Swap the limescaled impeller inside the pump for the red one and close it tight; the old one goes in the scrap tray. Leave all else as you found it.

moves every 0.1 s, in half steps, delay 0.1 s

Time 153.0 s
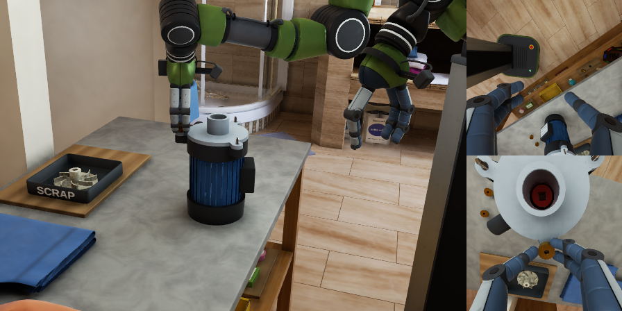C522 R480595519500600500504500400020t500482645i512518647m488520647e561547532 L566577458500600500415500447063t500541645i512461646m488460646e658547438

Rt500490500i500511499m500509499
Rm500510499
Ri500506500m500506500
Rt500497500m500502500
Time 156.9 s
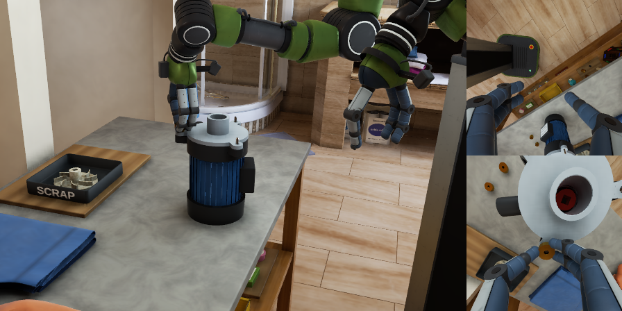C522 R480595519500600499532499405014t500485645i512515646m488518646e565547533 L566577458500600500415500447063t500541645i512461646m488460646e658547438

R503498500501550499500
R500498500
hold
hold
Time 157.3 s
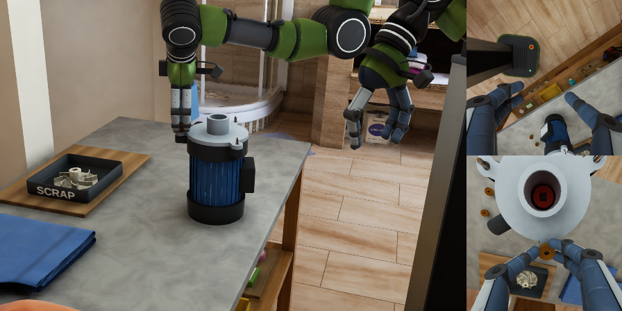C522 R480595519500600500504500400014t500485645i512515645m488518646e561547532 L566577458500600500415500447063t500541645i512461646m488460646e658547438

hold
Rt500507498i500496499m500493498
Rt500499500i500499500m500499500
Rt500499500i500502500m500501500
Rt500498500i500503500m500503500
Rt500497500i500504500m500504500
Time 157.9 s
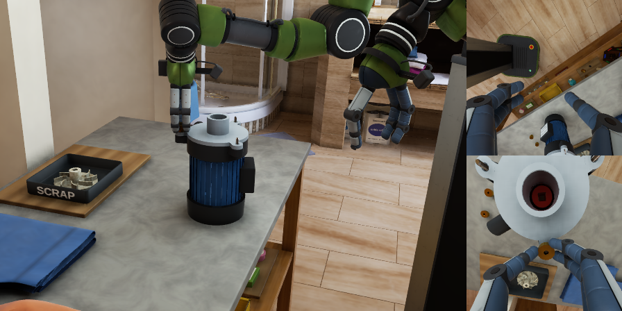C522 R480595519500600500504500400019t500483645i512517646m488520647e561546532 L566577458500600500415500447063t500541645i512461646m488460646e658547438

Rt500491500i500508500m500508500
Rt500486500i500515500m500510500
Rm500507500
Ri500507501
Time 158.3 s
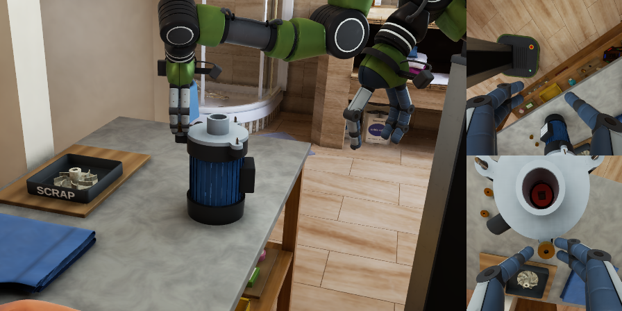C522 R480595519500600500504500400042t500471646i512529646m488529647e561546532 L566577458500600500415500447063t500541645i512461646m488460646e658547438

Rt500498500
R503486500500492500500i500499500
R501464501500476500500i500499500
R495446520500464500500
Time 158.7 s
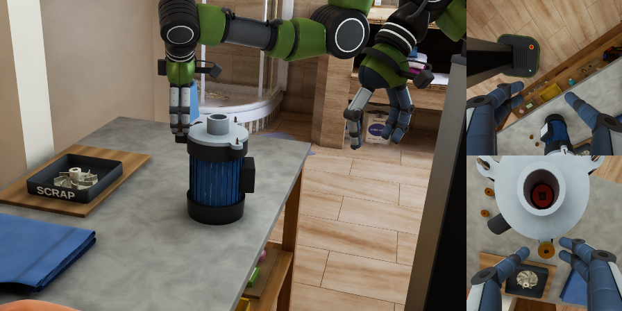C522 R480593519501600500508500400045t500468646i512531647m488530647e561547532 L566577458500600500415500447063t500541645i512461646m488460646e658547438

R482438552500460500500
R468442588500464500500
R458452616500470500500
R458474635501472501500
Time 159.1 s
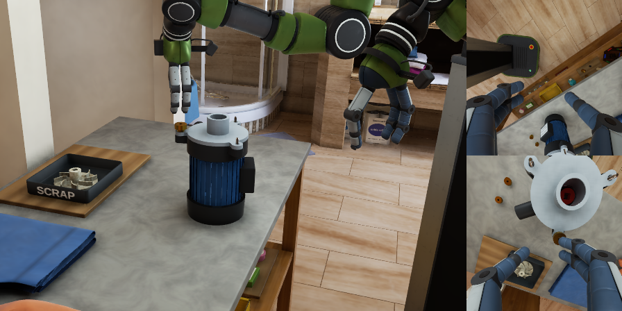C522 R475584531501600499529499404045t500469646i512531647m488530647e562547535 L566577458500600500415500447063t500541645i512461646m488460646e658547438

R466502643501470501500
R490538632500464503500
R518574614500460503500
R543604589501458501500
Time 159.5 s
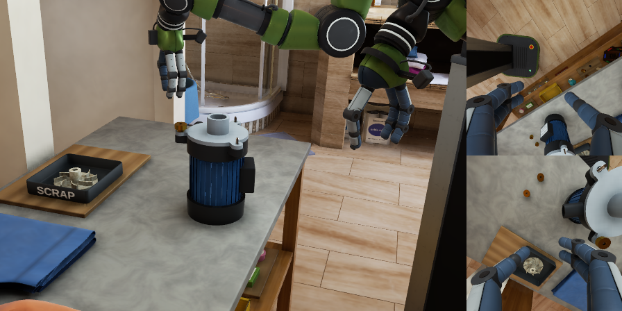C522 R472588553501600499547499412045t500469646i512531647m488530647e565548540 L566577458500600500415500447063t500541645i512461646m488460646e658547438

R558620570501460501500
R565628560501460501500
R566632555500462503500
R567634554500462503500
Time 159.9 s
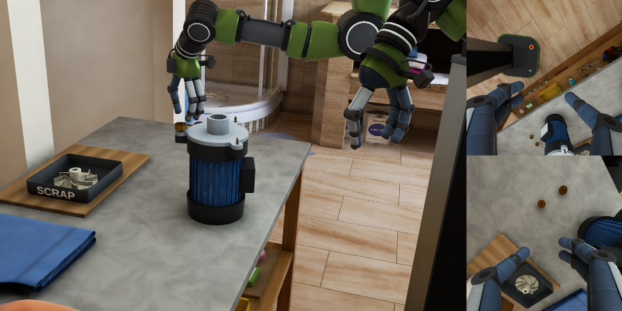C522 R481608564501600500566499425045t500469646i512531647m488530647e578549541 L566577458500600500415500447063t500541645i512461646m488460646e658547438

R567634554500462503500
R562626548501466501500
R551614539501474501500
R535586527501482501500
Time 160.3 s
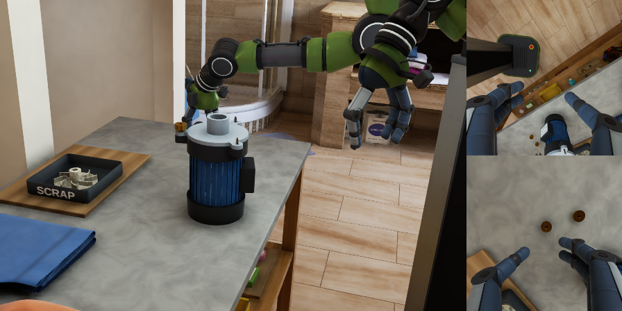C522 R491630573501600500580499440045t500469646i512531647m488530647e584549540 L566577458500600500415500447063t500541645i512461646m488460646e658547438

R522550515
hold
hold
hold
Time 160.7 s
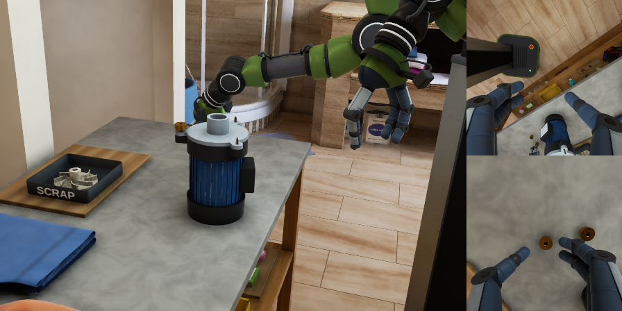C522 R493636575501600500582500443045t500469646i512531647m488530647e584549539 L566577458500600500415500447063t500541645i512461646m488460646e658547438

hold
R501518499499500501500t500505500i500495500m500495500
R503536497
R503544497t500505500i500495500m500495500
R501536499499500501500t500505500i500495500m500495500
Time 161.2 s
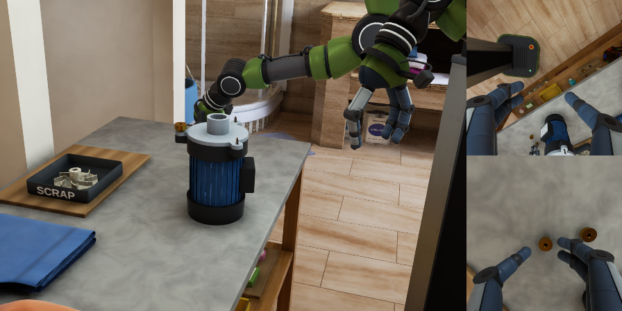C522 R494640574500600500582500443037t500473645i512527647m488526647e583549540 L566577458500600500415500447063t500541645i512461646m488460646e658547438

R500522500t500505500i500495500m500495500
Rt500505500i500495500m500495500
Rt500505500i500495500m500495500
Rt500505500i500495500m500495500
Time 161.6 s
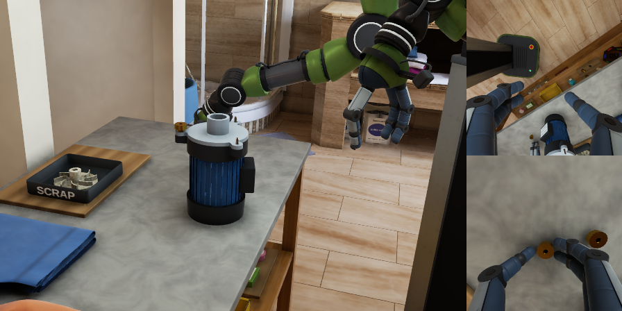C522 R493644574500600499582500443026t500478645i512521647m488521647e582549540 L566577458500600500415500447063t500541645i512461646m488460646e658547438

Rt500505500i500495500m500495500
Rt500505500i500495500m500494500
Rt500500499i500495500m500499500
R501494499t500503499i500498499m500497499
